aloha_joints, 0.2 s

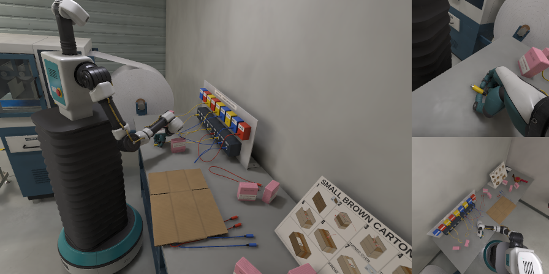R joints 4 23 102 65 -104 -55, 329 -225 -4, -30 7 -95, 23 97 0, 6, tips 18 31 106, 18 61 108, 6 44 74, -10 40 66, -22 39 60. Torso joints 435. Base. Camera -518 -1193 764, 72 51 -47, 61 -79 9
[0.074, 0.393, 1.780, 1.131, -1.817, -0.956, 0.06, 0.018, 0.031, 0.106, 0.018, 0.061, 0.108, 0.006, 0.044, 0.074, -0.010, 0.040, 0.066, -0.022, 0.039, 0.060, 0.435, 0.000, 0.000, 0.000]

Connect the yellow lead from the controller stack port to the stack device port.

[0.073, 0.392, 1.774, 1.131, -1.815, -0.960, 0.02, 0.017, 0.034, 0.106, 0.018, 0.056, 0.108, 0.006, 0.044, 0.075, -0.010, 0.040, 0.067, -0.021, 0.039, 0.059, 0.435, 0.000, 0.000, 0.000]
